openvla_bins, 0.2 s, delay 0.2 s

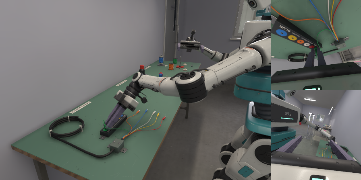R 340 -251 1038, -25 41 -88, -97 -13 21, 128. L -126 163 772, -58 81 -9, 54 29 -79, 13. Base. Camera 467, -2 -93 -36

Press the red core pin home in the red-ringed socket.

128 128 128 128 128 128 255 128 124 126 144 136 105 25 128 128 128
